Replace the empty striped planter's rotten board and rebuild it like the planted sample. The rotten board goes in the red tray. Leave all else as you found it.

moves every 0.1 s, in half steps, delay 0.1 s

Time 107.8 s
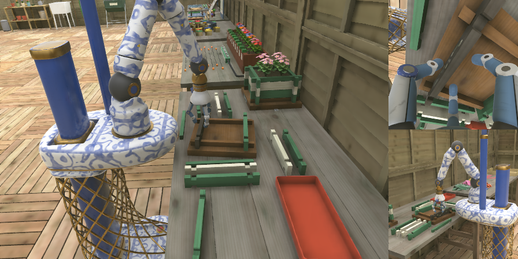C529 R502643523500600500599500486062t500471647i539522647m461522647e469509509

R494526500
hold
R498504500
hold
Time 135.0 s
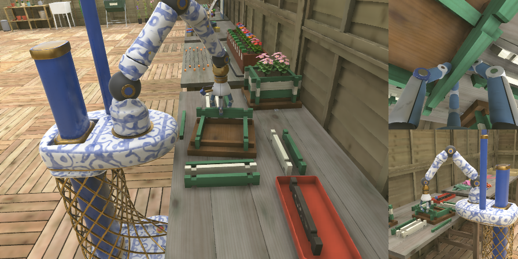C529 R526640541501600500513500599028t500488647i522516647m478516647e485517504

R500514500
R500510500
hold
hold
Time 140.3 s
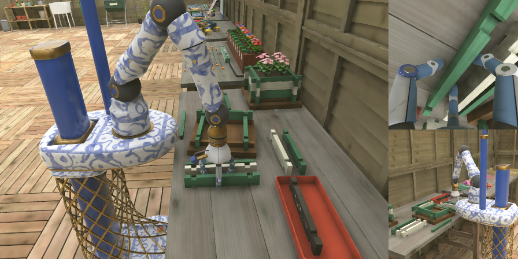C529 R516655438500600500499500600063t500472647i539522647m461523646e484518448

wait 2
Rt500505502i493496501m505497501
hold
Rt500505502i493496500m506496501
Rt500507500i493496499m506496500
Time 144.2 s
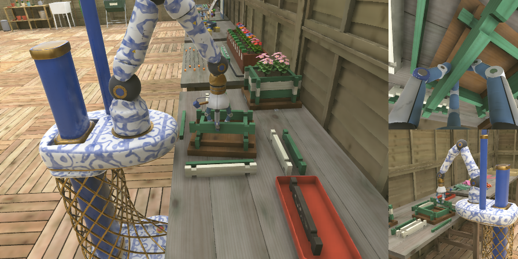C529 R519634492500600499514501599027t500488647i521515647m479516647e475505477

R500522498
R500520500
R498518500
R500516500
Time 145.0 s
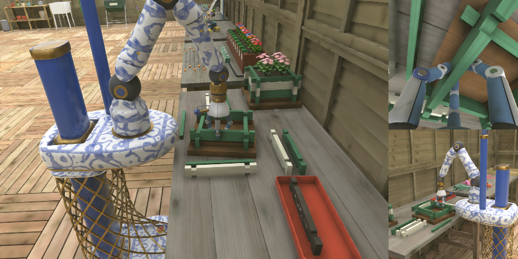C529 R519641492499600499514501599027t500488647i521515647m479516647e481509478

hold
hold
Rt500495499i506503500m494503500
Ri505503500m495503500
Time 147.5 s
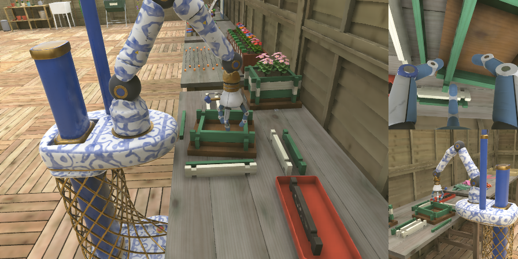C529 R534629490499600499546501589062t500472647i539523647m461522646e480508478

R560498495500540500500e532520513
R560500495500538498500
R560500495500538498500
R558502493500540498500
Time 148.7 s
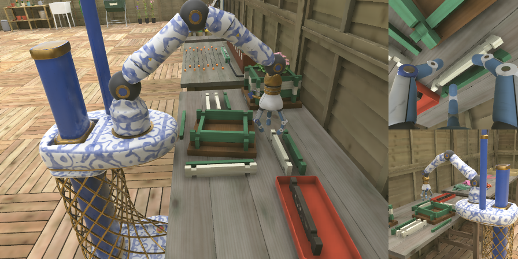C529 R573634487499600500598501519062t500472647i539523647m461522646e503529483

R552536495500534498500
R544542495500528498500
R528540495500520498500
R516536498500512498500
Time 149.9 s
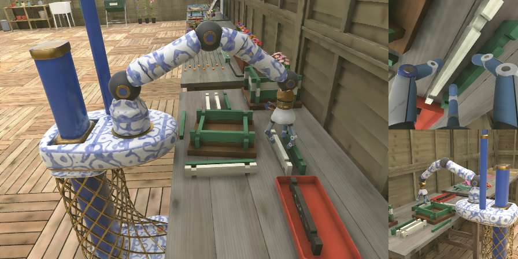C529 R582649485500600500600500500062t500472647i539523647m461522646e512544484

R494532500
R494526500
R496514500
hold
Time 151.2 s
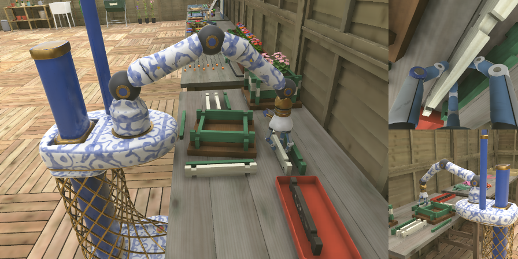C529 R581654485500600500600500500035t500484648i526515647m473516647e514546485

Rt500509498i496498500m506496500
Rt500510497i495496499
Rt500511496i495494499m503494500
Rt500513494i495492498m504491499
R500498500t500514493i496489498m504489498
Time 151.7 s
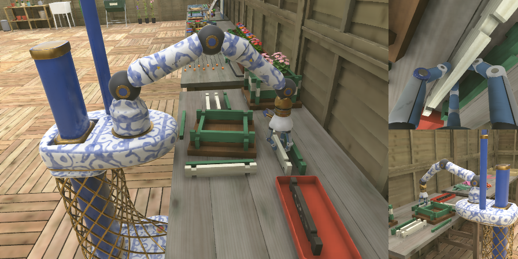C529 R581654485500600500600500500029t500488648i523516647m477516648e514546485

R500484500t500516491i496489497m504489497
R498466502
R490446510
R480434520500502502500
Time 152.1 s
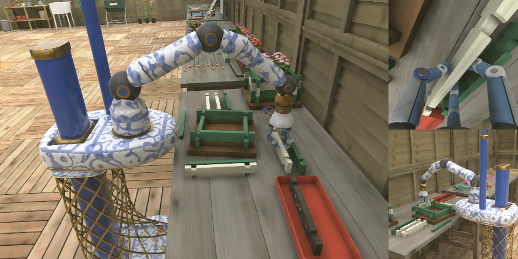C529 R580648486500600500600500500028t500488648i522515647m477515648e511542485

R469422535500504502500
R459420543500506500500
R449422551500506500500
R445428557500508502500
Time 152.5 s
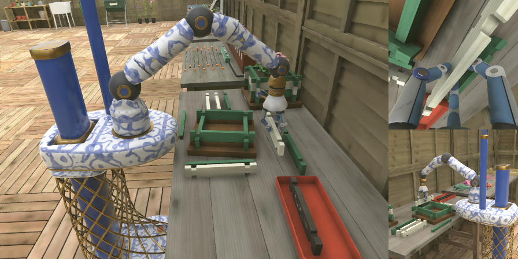C529 R572632495501600500600499496028t500488648i522515647m477516648e502528489

R441436563500508502500
R439444565500508500500
R439458565500508500500
R443474561500508502500
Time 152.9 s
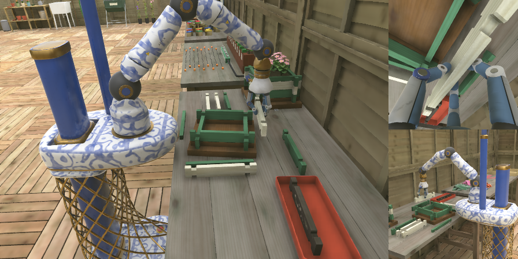C529 R559621508501600500600499490028t500488648i522515647m477515648e490517495

R453496551500508502500
R465514539
R478528522
R490530510502502502500
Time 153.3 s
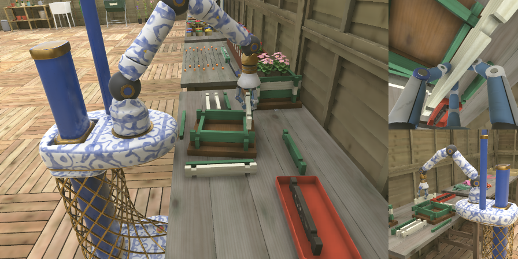C529 R551623516500600500599500487028t500488648i522515647m477516648e486515498

R496520502
R500506500500500500500
hold
hold
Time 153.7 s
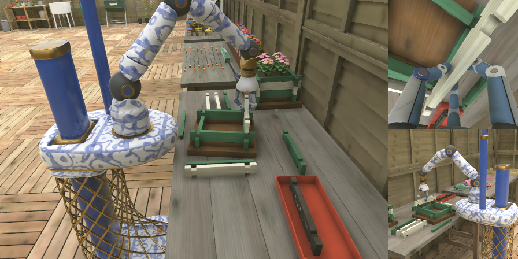C529 R551625517500600500599500486028t500488648i522515647m477516648e487516499

R500506502498500498500
R498514504496498496500
R498520504
R500520502
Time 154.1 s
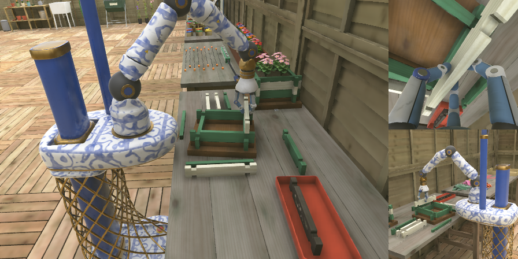C529 R551628517502600498599498487028t500488648i522515647m477516648e488517500

R500520500
R500518500
R498516500
R498516500
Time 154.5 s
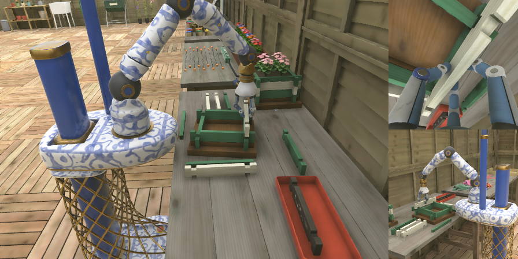C529 R551633517502600498599498487028t500488648i523515647m477515648e489519501

R500516500
R500514500
R500510500
hold
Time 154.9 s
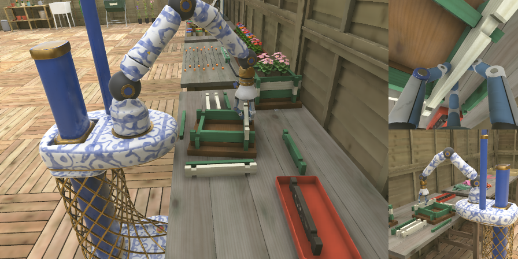C529 R551635517501600498599498487028t500488648i522515647m477516648e491520501

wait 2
Rt500495499i506504500m494504500
Ri506503500m494503500
Rt500495499i506503500m494503500
Rt500495498i507504500m493504500
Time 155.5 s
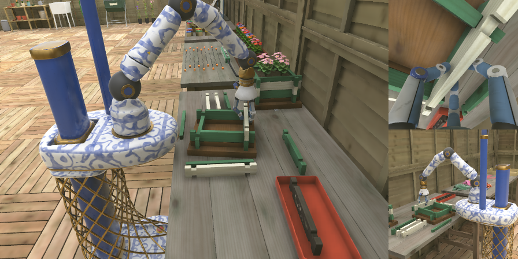C529 R551635517502600498599498487039t500483647i527518647m472518648e491520501

Rt500494499i507503500m493503500
Rt500492500i507503500m493502500
Rt500491501i507502499m493502499
Ri506502500
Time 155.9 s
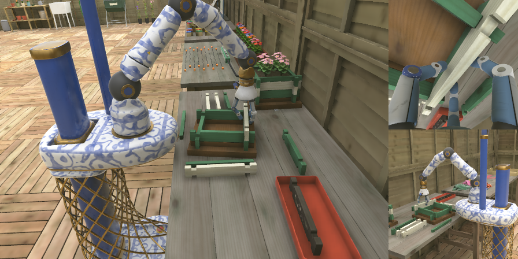C529 R551635517502600498599498487053t500477646i534521647m466521648e491520501

hold
Rm498501500
Ri501500500
hold
R500496500
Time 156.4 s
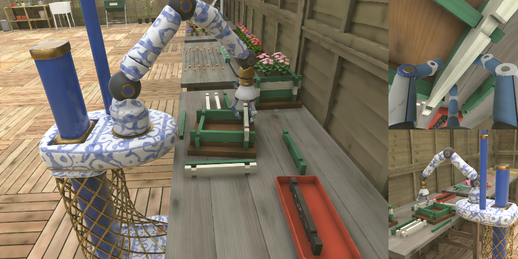C529 R551635517502600498599498487062t500472646i539523647m461522647e491520501

R500482500
R498466502
R494454508
R490452518
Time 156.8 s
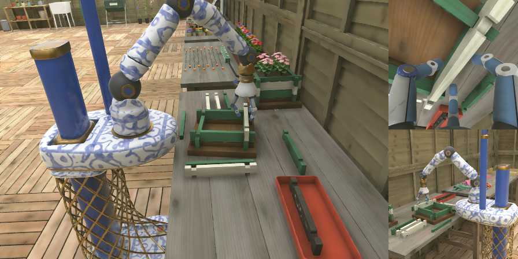C529 R550629518502600498599498487062t500472646i539522647m461522647e488517501

R481460542500498500500
R469474567
R460488587500496500500
R456498597500496502500
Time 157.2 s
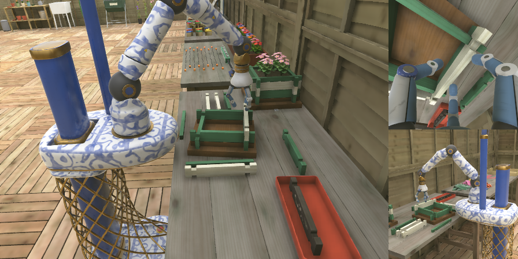C529 R544623531502600498599498489062t500472646i539522647m461522647e482515504

R454506601502496502500
R452514603502494502500
R452518601
R452520599502496500500
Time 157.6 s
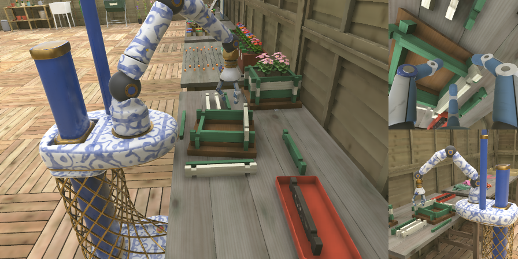C529 R535626552501600499600499492062t500472646i539522647m461522647e480517514

R452524601502496500500
R454526599502494500500
R454530599
R454532597502496500500
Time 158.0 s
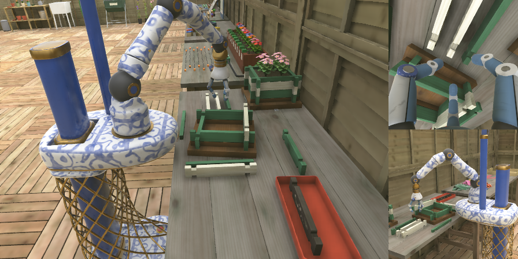C529 R525631572501600499600499495063t500472646i539522647m461522647e478523525

R454534597502496500500
R456536593502496500500
R460538583502496500500
R467536569502496500500
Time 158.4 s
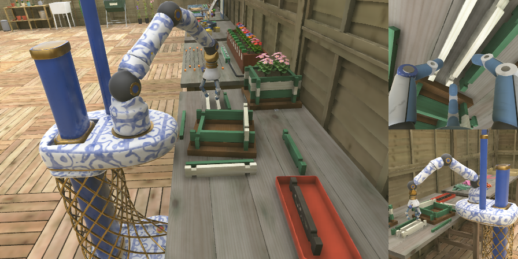C529 R514640594500600499600500499063t500472646i539522647m461522647e475533536

R477532550
R487526530
R492514514
R498504504
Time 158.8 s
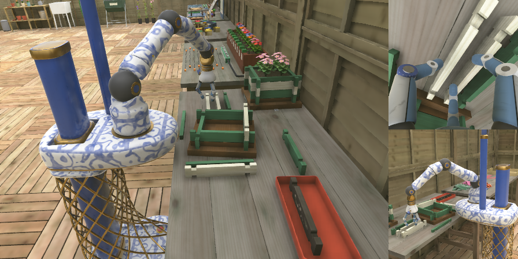C529 R512644599500600500600500499063t500472646i539522647m461522647e475539541

hold
hold
R502512498500498502500
R502526496
R500538498
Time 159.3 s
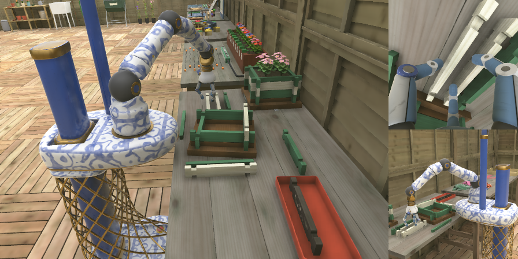C529 R512647599500600500600500500063t500472646i539522647m461522647e476540542

R496540498
R494534500
R494526500
R496512500
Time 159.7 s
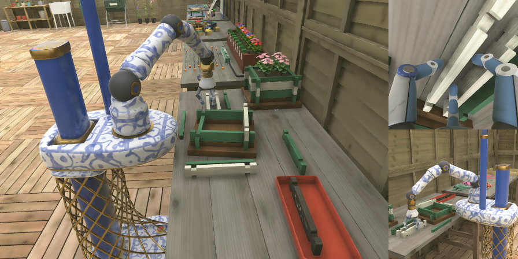C529 R511653599500600500600500500063t500472646i539522647m461522647e476544543

R498504498
hold
hold
Rt500507501i493496500m507496500
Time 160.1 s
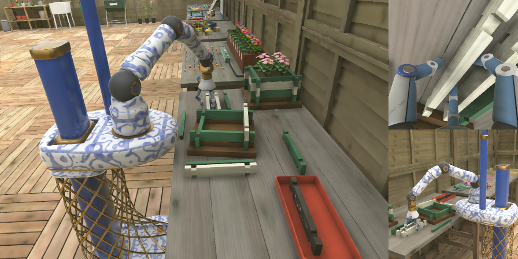C529 R511655599500600500600500500062t500472646i539522647m461522647e476544543

Rt500505502
Rt500505501
Rt500505501i494496500m506496500
Rt500506501i494496500m506496500
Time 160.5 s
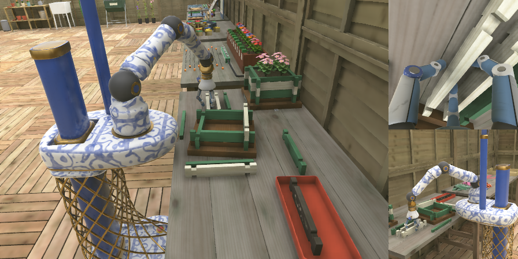C529 R511655599500600500600500500048t500478648i532518647m468519647e476544543

Rt500507500i494496500m506496500
Rt500509499i494497500m506496500
Rt500508498i495497500m505497500
Rt500509497i495498499m505497499
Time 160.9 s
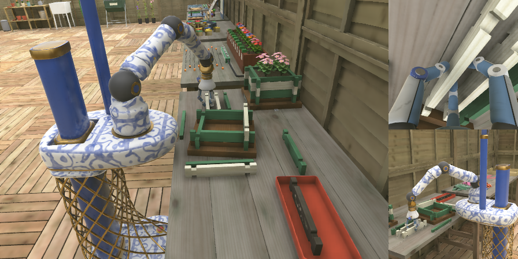C529 R511655599500600500600500500033t500486648i525516647m475515647e476544543

Rt500512496i494496499m506496499
Rt500512495i493494498m507493497
Rt500513494i494491498m507491497
R500496500t500514493i495488497m505489497
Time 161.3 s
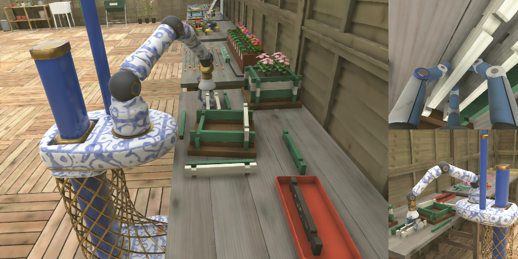C529 R511655599500600500600500500028t500488648i522516647m478516647e476544543

R500482500t500515492m505489497
R500464498t500516491i497489497m504489497
R500442494
R500424490
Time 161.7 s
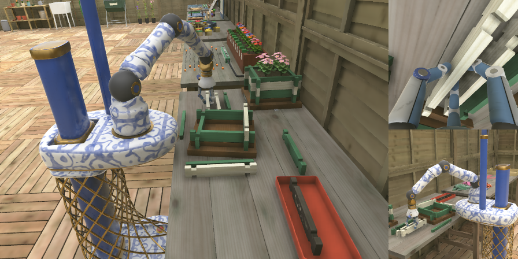C529 R511648599500600500600500500027t500488648i522516647m478515647e475540541

R498408480
R495402466500502500500
R493406450
R493416436500504500500
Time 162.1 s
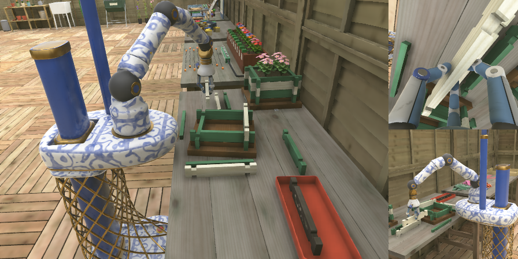C529 R510629592500600501600500499027t500488647i522516647m478516647e471526533

R490428420498504502500
R488442408498506502500
R488458400
R488470394498506500500
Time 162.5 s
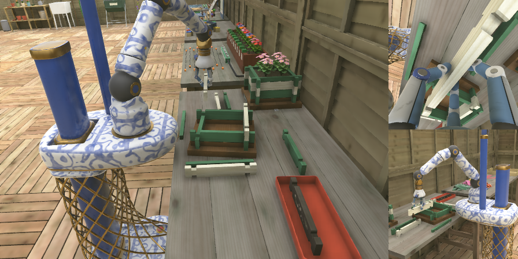C529 R508616574500600501600500496027t500488647i522516647m478516647e466512518

R488484390498506500500
R488494390498506502500
R486504390498506502500
R486512390498506500500
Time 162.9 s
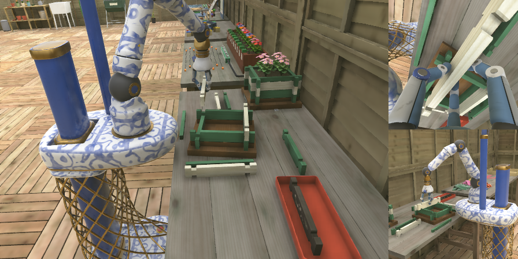C529 R505615552500600501600500492027t500488647i522516647m478516647e460504504

R488522392498506500500
R488528398
R488530410498504502500
R491532426498504500500
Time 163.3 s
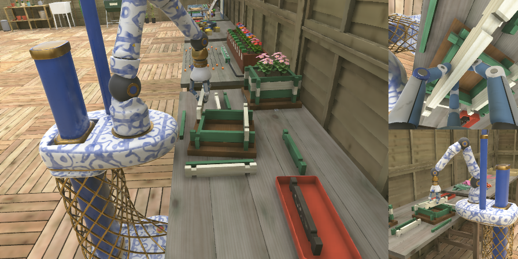C529 R503620531500600501599500488027t500488647i522516647m478516647e457501496

R493530448498504500500
R497526470
R500514486
hold
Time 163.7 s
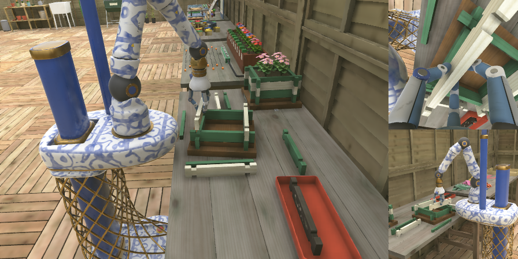C529 R502626523500600500599500486027t500488647i522516647m478516647e458501495

hold
hold
R498510500
R496520500498498500500
R498524500
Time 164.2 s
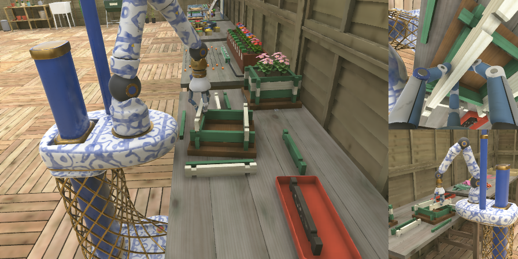C529 R502627523500600500599500486027t500488647i522516647m478516647e459501496

R498522500
R500520500
R500518500
R500516500
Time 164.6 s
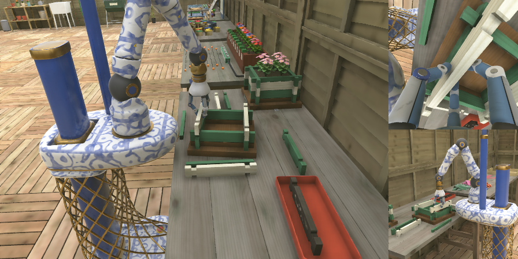C529 R502632523500600499599500487027t500488647i522516647m478516647e463503499

R500516500
R500516500
R500514500
R498508500
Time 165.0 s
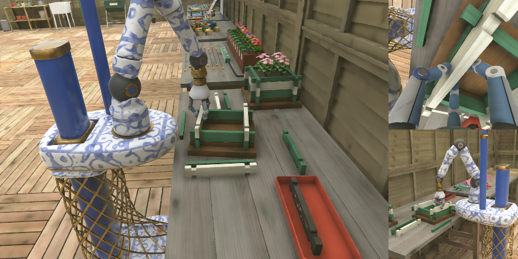C529 R502636523500600499599500487027t500488647i522516647m478516647e465504501

hold
hold
hold
Rt500495499i506504500m494503500
Ri506503500m495503500
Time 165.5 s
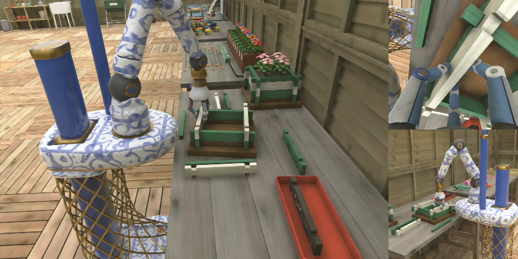C529 R502636523500600499599500487028t500487647i522516647m478516647e465504501

Rt500495499i506503500m495503499
Rt500495498i507504500m495503499
Rt500494499i507503500m493503500
Rt500492500i508502500m491503501
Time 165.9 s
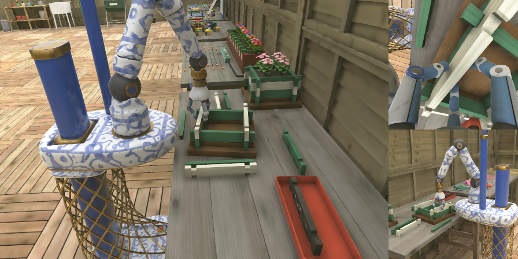C529 R501636523500600499599500487044t500481645i530520647m471519646e465505501

Rt500490502i508502500m491503501
Rt500493501i506502500m492502500
hold
Rt500499500
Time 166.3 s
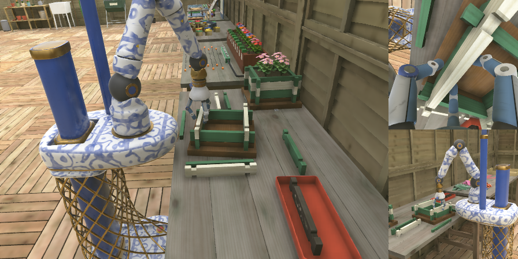C529 R502636523500600499599500487061t500472646i538522647m462522647e465505501

hold
Ri501500500
R500498500
R500484500
R500470500
R502462506
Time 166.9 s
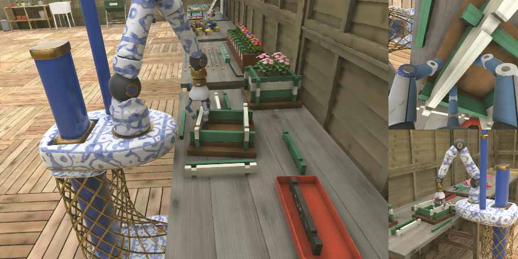C529 R501633523500600499599500487063t500471647i539523647m461522646e463503499

R506460516
R513466538500498500500
R519474558500496500500
R526484580500494500500
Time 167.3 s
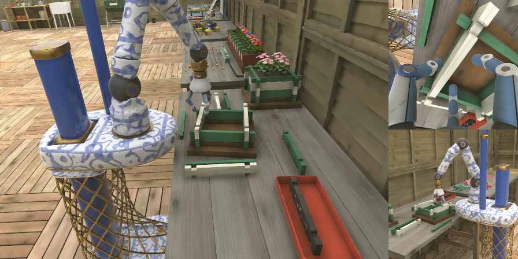C529 R503626528500600500599500488063t500471647i539523647m461522646e461502499

R530490593e519522550
R532496601502496500500e523528558
R532502601502494500500
R532508599502494500500
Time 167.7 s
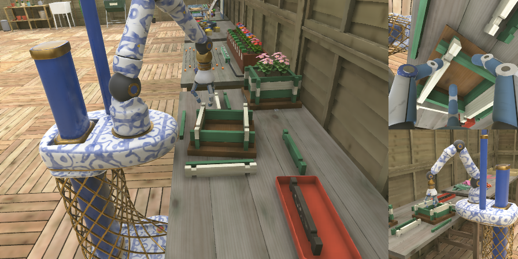C529 R509625548499600499600500492063t500471647i539523647m461522646e466508510

R532512601502494500500
R532516601502496498500
R532518601502496498500
R532524599502494498500
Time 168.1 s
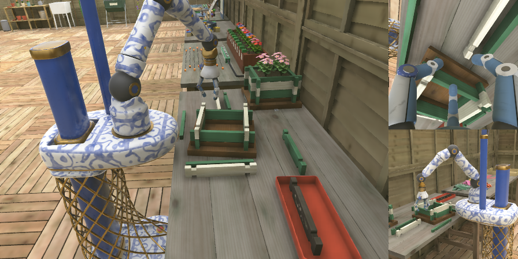C529 R516627569499600499600501495063t500471647i539523647m461522646e472519523

R530528597502494500500
R530536593502496500500
R530542587502496498500
R525546574504496498500
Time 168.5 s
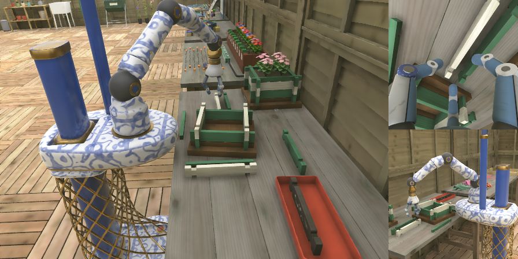C529 R522634589499600499600501499063t500471647i539523647m461522646e478535536

R519548558504496498500
R513544534
R506536516
R502520504
